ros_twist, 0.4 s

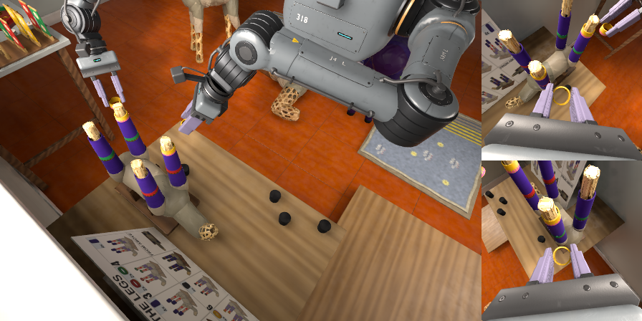R 574 -366 296, 26 52 -82, 89 -45 0, 34. L 527 -118 339, 34 -46 -82, -80 -60 0, 34. Base. Camera 810 251 838, -46 -32 -83, -62 79 3

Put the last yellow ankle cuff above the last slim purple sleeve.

right_twist: {linear: {x: 0.145, y: 0.068, z: 0.146}, angular: {x: 0.00, y: 0.01, z: 0.03}}
right_gripper: {position: 0.031}
left_twist: {linear: {x: 0.197, y: -0.006, z: 0.089}, angular: {x: 0.00, y: 0.01, z: -0.06}}
left_gripper: {position: 0.032}
cmd_vel: {linear: {x: 0.000, y: 0.000}, angular: {z: 0.000}}
